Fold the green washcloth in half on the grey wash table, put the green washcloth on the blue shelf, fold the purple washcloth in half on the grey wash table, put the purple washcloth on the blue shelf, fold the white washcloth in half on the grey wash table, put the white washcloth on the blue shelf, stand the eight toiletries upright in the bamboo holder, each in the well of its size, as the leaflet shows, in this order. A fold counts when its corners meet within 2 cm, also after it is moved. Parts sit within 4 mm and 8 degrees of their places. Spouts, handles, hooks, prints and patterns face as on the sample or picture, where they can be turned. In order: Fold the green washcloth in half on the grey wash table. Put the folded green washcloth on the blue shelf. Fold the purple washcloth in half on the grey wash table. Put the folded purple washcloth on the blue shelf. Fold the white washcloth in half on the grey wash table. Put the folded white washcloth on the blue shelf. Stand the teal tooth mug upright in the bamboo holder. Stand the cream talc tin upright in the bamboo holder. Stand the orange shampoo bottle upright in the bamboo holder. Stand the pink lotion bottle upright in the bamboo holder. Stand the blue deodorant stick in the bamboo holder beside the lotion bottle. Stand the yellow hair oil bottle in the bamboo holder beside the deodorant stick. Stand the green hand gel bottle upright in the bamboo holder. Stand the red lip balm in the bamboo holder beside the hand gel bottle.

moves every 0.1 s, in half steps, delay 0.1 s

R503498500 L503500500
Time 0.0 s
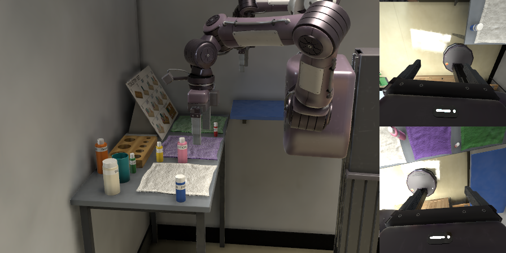C518 R551578685500600500524500597110e624513665 L503589518500600500524500597110e564516470

E490497
L501498498 E466489
R501500498 L501498498 E433479
E402469
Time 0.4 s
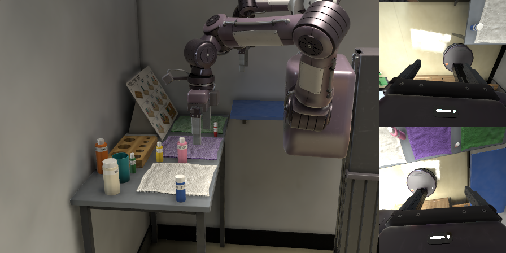C518 R551578685500600500524500597110e624513665 L503589518500600500524500597110e564516470

E382463
E379462
E393467
E423476
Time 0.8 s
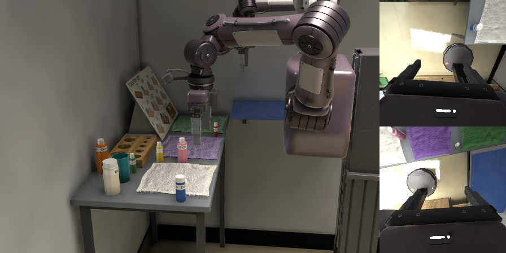C518 R551578685500600500524500597110e624513665 L503589518500600500524500597110e564516470

hold
hold
hold
hold
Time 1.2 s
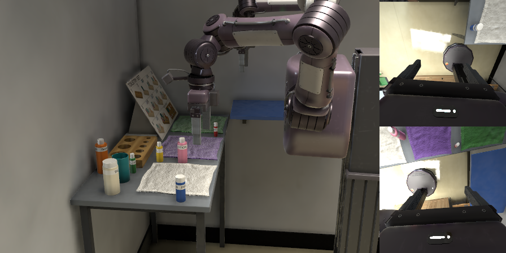C518 R551578685500600500524500597110e624513665 L503589518500600500524500597110e564516470

hold
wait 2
R502496500 L502498500
R502490500e498490500 L502490500e498490500
R504480497e498480502 L502480498e498480500
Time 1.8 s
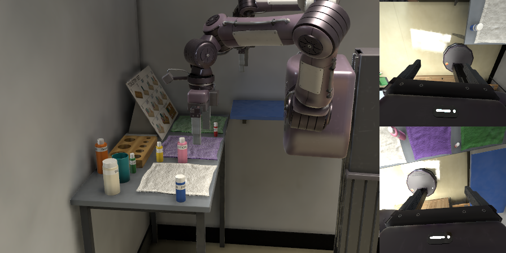C518 R551578685500600500524500597110e624512665 L503589518500600500524500597110e564516470

R504470497e498470502 L502470498e498470500
R502460500e498462500 L504462499e498462500
R502452500e495456497 L504452499e501456504
R502448500e495454495 L502448498e503454506
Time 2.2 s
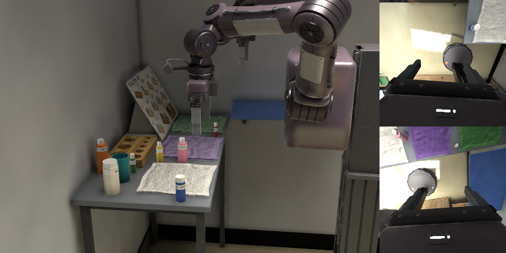C518 R551570685500600500524500597110e624506665 L504581518500600500524500597110e564510470

R502454498e495456497 L502452498e501456504
R502460498e498458500 L502460500e498460500
R502460500e498460500 L502460500e496460501
R502456500e498460500 L502458500e498460500
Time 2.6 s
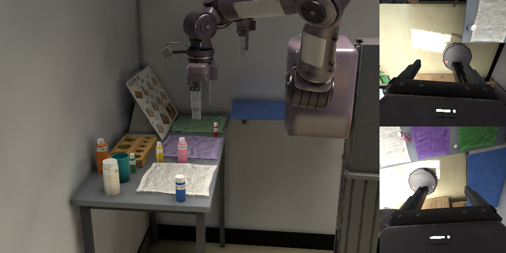C518 R551560685500600500524500597110e624497664 L503571518500600500524500597110e564500471

R504460499e498460502 L502460500e498460500
R504460499e498460500 L502460498e498458500
R502460498e498460502 L504462497e498460500
R502458498e498460500 L504460499e498458500
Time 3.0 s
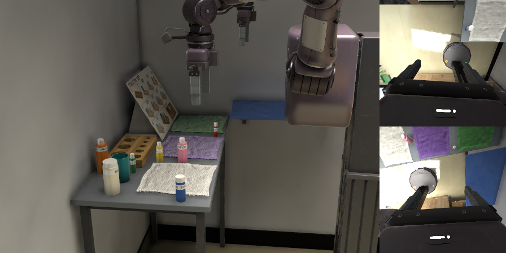C518 R551550685500600500524500597110e624486664 L503561518500600500524500597110e564489471

R502458500e498458500 L502458500e498458502
R502456500e498458500 L502456498e498458502
R502460500e498460502 L502460498e498460500
R502460498e498460500 L502460500e498460500
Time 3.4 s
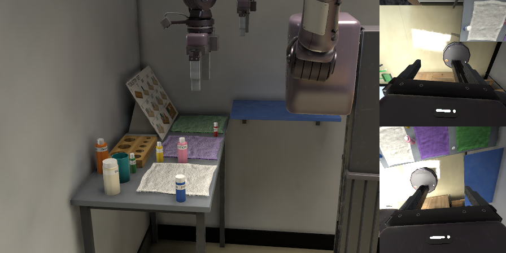C518 R551542685500600500524500597110e624479664 L503553518500600500524500597110e564482471

R504460497e498460500 L504460499e498460500
R504460499e498460500 L504460497e498460500
R502460500e498460502 L502462498e498460500
R502460498e498460502 L502460500e498458500
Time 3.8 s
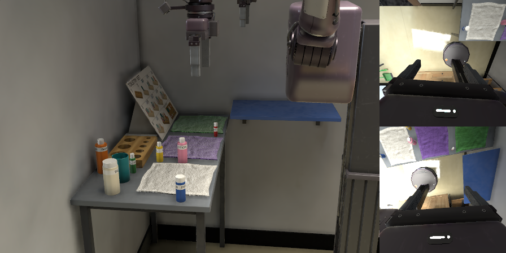C518 R551532685500600500524500597110e624468664 L503543518500600500524500597110e564471471

R502460498e498460502 L502460500e496458501
R502466500e499462506 L502466500e496462499
R504476499e501470508 L502476500e493468497
R504486497e501482504 L504486497e496482499
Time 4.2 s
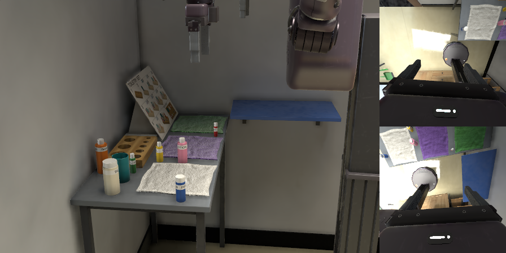C518 R551526685500600500524500597110e624461665 L503536518500600500524500597110e564465471

hold
hold
R502496500
hold
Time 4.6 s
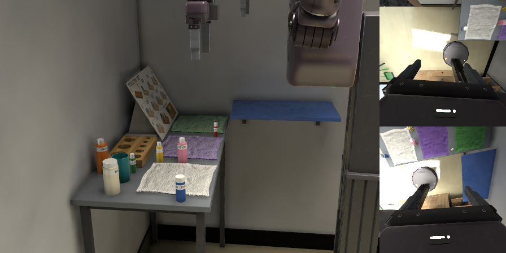C518 R551525685500600500524500597110e625459665 L503536518500600500524500597110e564462470

L502498500
hold
R502502500
R499506504500498502500
R493512507501496504500
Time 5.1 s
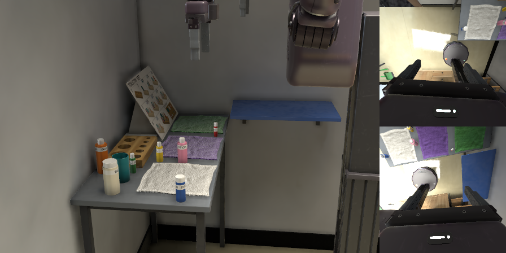C518 R551525685500600500524500597110e624459665 L503536518500600500524500597110e564462470

R490516512501496506500
R486522514501494508500
R480530515500492512500
R474534515500492514500
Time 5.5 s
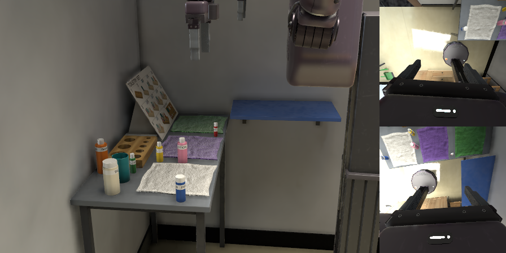C518 R548530688495600500519501598110e625462669 L503536518500600500524500597110e564462470

R467538512501492516500
R459542509499490518500
R450546504500490522500
R441546498498492527500
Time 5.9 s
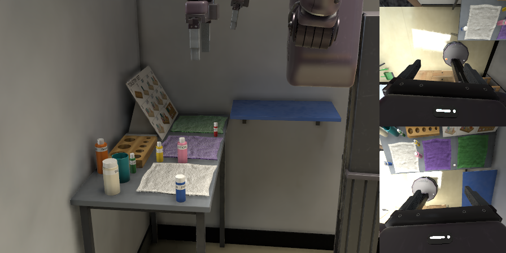C518 R538540691480598499511504599110e627473680 L503535518500600500524500597110e564462470

R431544487497492529500e499554543
R423544478495492533500e495558541
R415538466494494537500
R409530453491496540500
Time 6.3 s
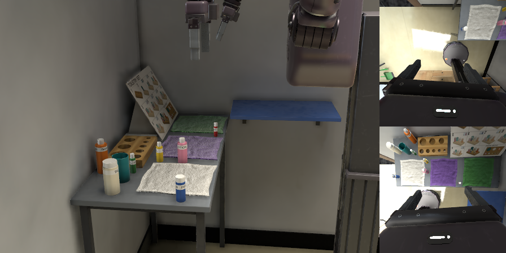C518 R523549688461592494505508600110e626482687 L503535518500600500524500597110e564463470

R405520439485498543500
R400506426481500546500
R401492415478504548500
R407478404473506547500
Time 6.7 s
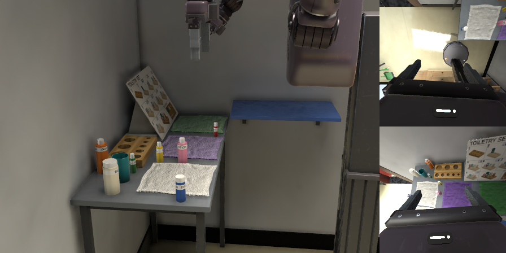C518 R501553674434573484500521598110e623499696 L503535518500600500524500597110e564462470

R414460397468508548500
R423446393461512547500
R436436395457514544500e443598510
R448438409456520538500e440590502
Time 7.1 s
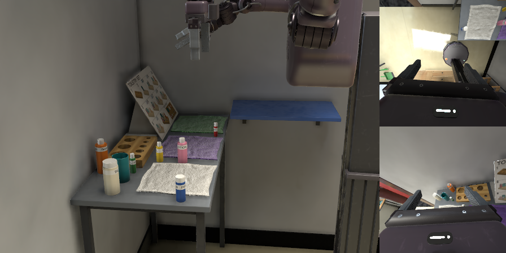C518 R481543650410536475495549587110e611524702 L503536518500600500524500597110e564463470

R457458438460528527500e436586495
R465496473468536514500e439582486
R476532500478540502500e448572480
R486556513485542492500e454564477
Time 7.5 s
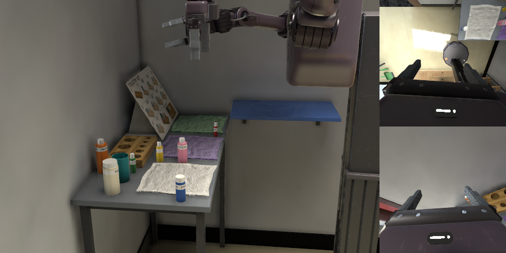C518 R473539642403520489506567574110e600538700 L503535518500600500524500597110e564462470

R496566515489542486500
R504570513495542483500
R509572517502540477500e455562463
R510578525511538470500e458568454
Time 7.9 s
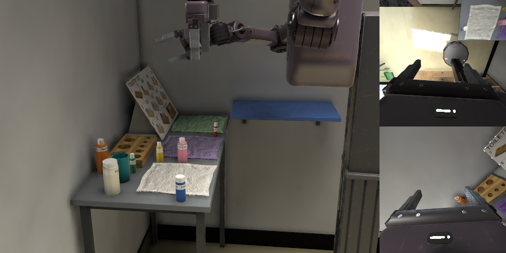C518 R472555645407531518535569563110e591551695 L503535518500600500524500597110e564462470

R512584533520534460500e461566450
R517586532523526454500
R522582525520518452500e474552452
R529582515514512449500e479550449
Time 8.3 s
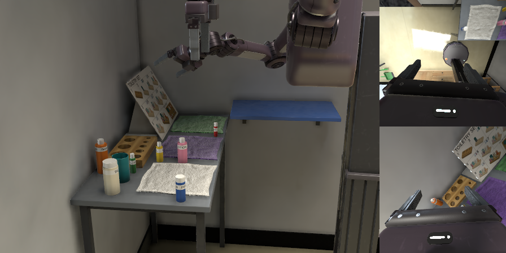C518 R475573651427553543567544559110e583564685 L503536517500600500524500597110e564462470

R537582502507508448500e480548444
R538576485498508452500e482546440
R532562472486512464500e483544438
R522544464476516478500e486538442
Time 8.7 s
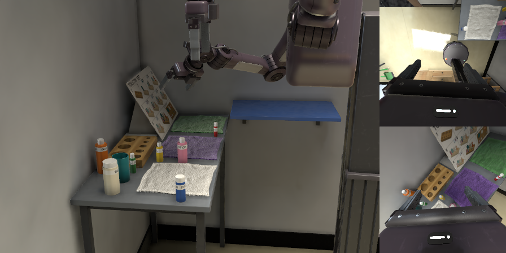C518 R482590650454574548582515555110e579575673 L503535518500600500524500597110e564462470

R514528463472518491500e489532445
R507516466471520499500e491528449
R505512471474522500500e494522452
R502510475476522502500e495518458
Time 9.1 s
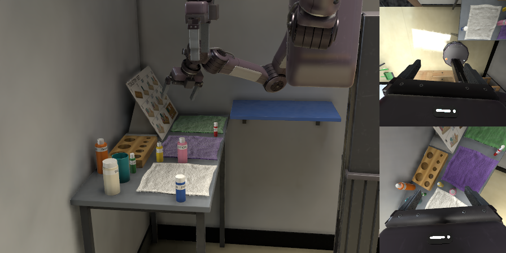C518 R484597641466587536591520537110e577584659 L503536517500600500524500597110e564462470

R502508477478520502500
R503506481482516501500
R504504487486512502500
R503504491490508502500
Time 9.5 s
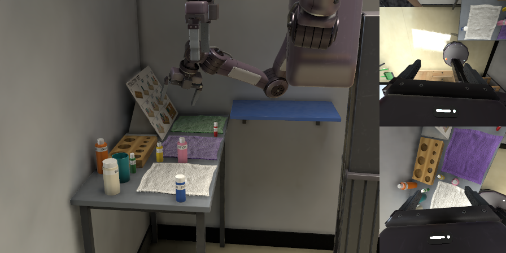C518 R484599637469591528594525523110e577586654 L503536517500600500524500597110e564462470

R503500495
R504498497498502500500
hold
hold
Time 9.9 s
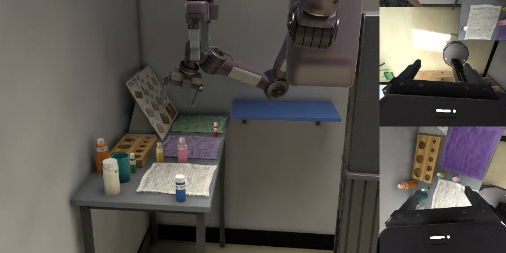C518 R484599636470592525595526519110e577587652 L503536517500600500524500597110e564462470

hold
R502500502
hold
L502500502500502502500
R502498502 L498502500502504502500
L494506499503508504500
L490510500505512505500
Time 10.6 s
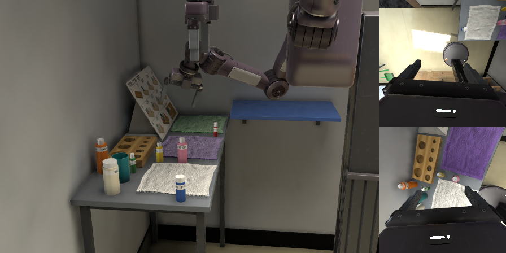C518 R484599636470592525595526519110e577587652 L503536517500600501525499597110e564463470

L486512500505516505500e487518482
L482516499505520507500e482524479
L478520502508524511500e484530474
L474522502510526512500e485534470
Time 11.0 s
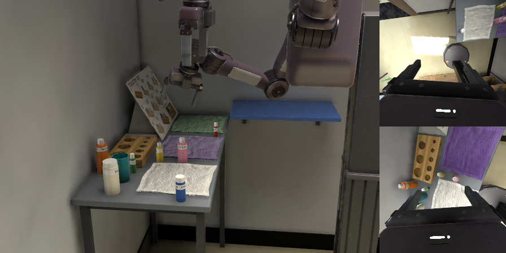C518 R484599636470592525595526519110e577587652 L498540517495600506539497592110e561469464

L472524505511528514500e483540470
L471528507509532517500e483546468
L467532510509534519500e481550469
L464534514510534523500e482558467
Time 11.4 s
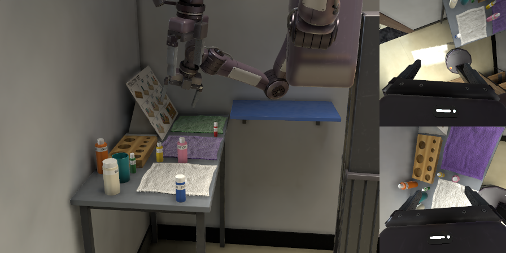C518 R484599636470592525595526519110e577587652 L492545518487598514557495582110e559476459

L463536518510534525500e482564467
L463536520511534527500e483570468
L464536524509534529500e481576473
L463536531508534533500e484582476
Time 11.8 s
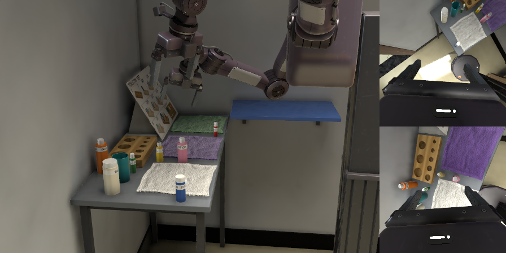C518 R484599636470592525595526519110e577586652 L482554522474592529579503562110e554495450

L463536533508532535500e488588480
L466534536506530535500e487590486
L468534540504528538500
L471532543502524538500
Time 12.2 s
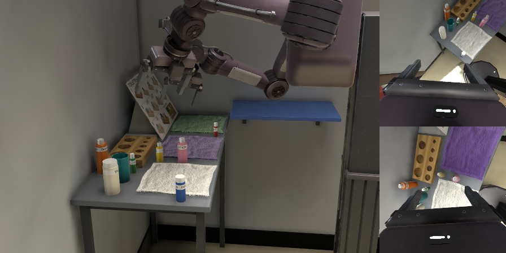C518 R484599636470592525595526519110e577587652 L474561528461583540588520544110e552510447

L473528545500522538500e493584509
L477528544496518537500e496588513
L481526546494514537500e499600520
L486522547494512536500e501604530
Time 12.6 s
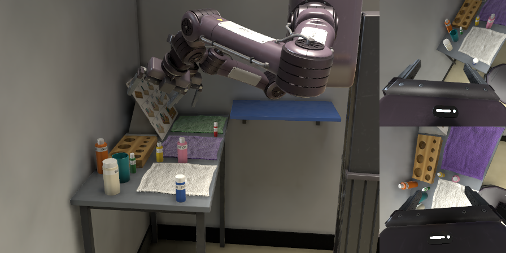C518 R484599636470592525595526519110e577587652 L467569538447570548585544529110e551533448

L490520546491508532500e504606538
L492518546489504530500e504602548
L498516547486504527500e507596556
L501514544484502523500e510592561
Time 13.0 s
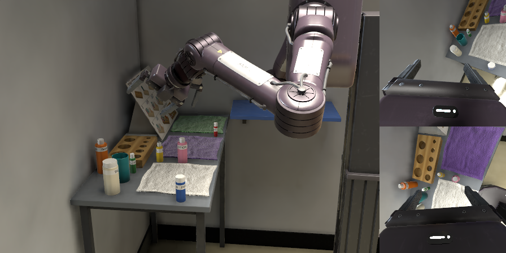C518 R484599636470592525595526519110e577587652 L464573548434558548573566520110e552555456

L505510542483498519500e513586567
L504506538484496515500e514578573
L501502530486494511500e517572576
L497504521487490506500e517564578
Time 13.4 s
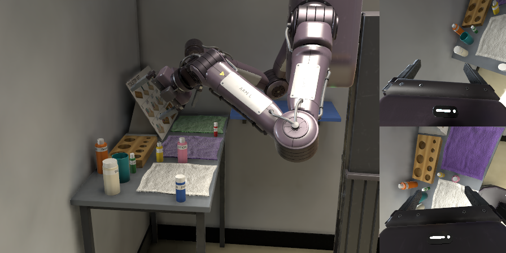C518 R484599636470592525595526519110e577586652 L464576557426553541562577511110e555574470

L494504511488486502500e517556578
L492508503489484496500e518548580
L495514497492484489500e517538578
L499522492495482483500e517530574
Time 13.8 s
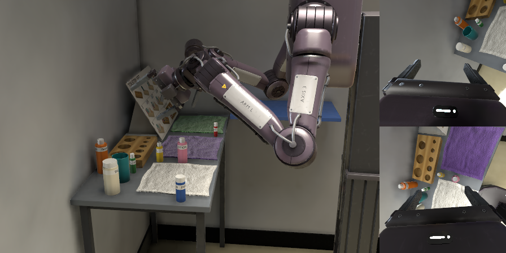C518 R484599636470592525595526519110e577587652 L462578560423557527562578510110e561589492

L502530489496482478500e516524570
L509536494498486474500e514518569
L518538499499490472500e513512565
L525538504501494471500e512508559
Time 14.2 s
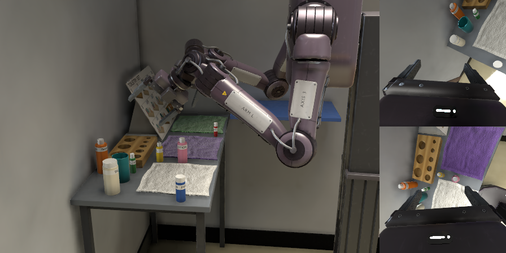C518 R484599636470592525595526519110e577587652 L463584559430569518572568516110e564593504

L528538508503496471500e511506555
L531534513504498473500
L533530517504502475500
L533524517504504477500e507500543
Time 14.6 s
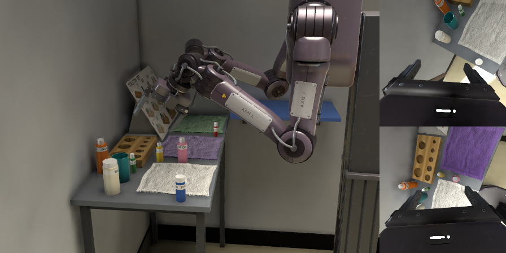C518 R484599636470592525595526519110e577586652 L469594561448584518585548520110e568594520

L529520517505502481500e503500532
L525514516505502483500e502498526
L522510512506504487500e502498524
L518506509505504491500e501498518
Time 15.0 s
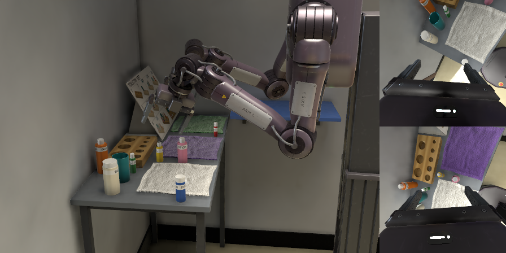C518 R484599637470592525595526519110e577586652 L475598565462590523592534519110e570594526

L511504506501502494500e498500511
hold
L502500500
hold
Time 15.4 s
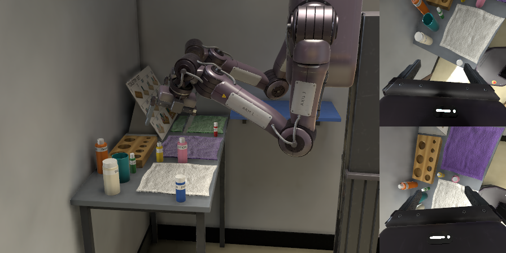C518 R484599637470592525595526519110e577587652 L476599566465591524593531518110e570594527

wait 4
L504498497
hold
L504498499
hold
hold
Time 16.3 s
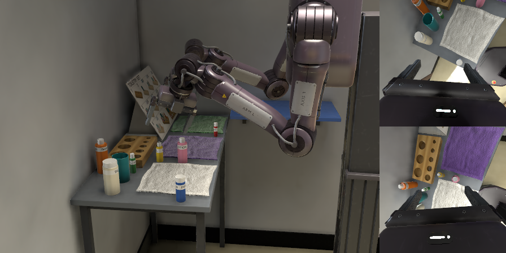C518 R484599637470592525595526519110e577587652 L477599566465591524593531518110e570594527

B501499499
B504494497
B509486492
B514477486
B519469481
